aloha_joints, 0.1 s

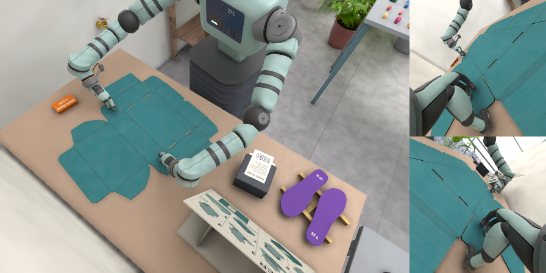R joints 56 35 -34 49 124 -89 -57, 578 -196 802, 1 13 -99, 4 99 13, 30, tips 13 10 91, 13 68 91, 5 37 63. L joints 57 34 -34 46 124 -91 -58, 582 194 802, 1 -13 -99, -3 99 -13, 30, tips 13 -10 91, 13 -68 91, 5 -37 63. Torso joints 237. Base. Camera 785 510 1645, -41 -32 -86, -69 72 6
[0.998, 0.596, -0.601, 0.803, 2.170, -1.582, -1.020, 0.37, 0.013, -0.010, 0.091, 0.013, -0.068, 0.091, 0.005, -0.037, 0.063, 0.974, 0.616, -0.602, 0.852, 2.167, -1.561, -1.002, 0.37, 0.013, 0.010, 0.091, 0.013, 0.068, 0.091, 0.005, 0.037, 0.063, 0.237, 0.000, 0.000, 0.000]

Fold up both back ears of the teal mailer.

[1.000, 0.583, -0.601, 0.800, 2.167, -1.574, -1.020, 0.38, 0.013, -0.010, 0.091, 0.013, -0.068, 0.091, 0.005, -0.037, 0.062, 0.974, 0.606, -0.603, 0.855, 2.163, -1.553, -0.999, 0.38, 0.013, 0.010, 0.091, 0.013, 0.069, 0.091, 0.005, 0.037, 0.062, 0.236, 0.000, 0.000, 0.000]
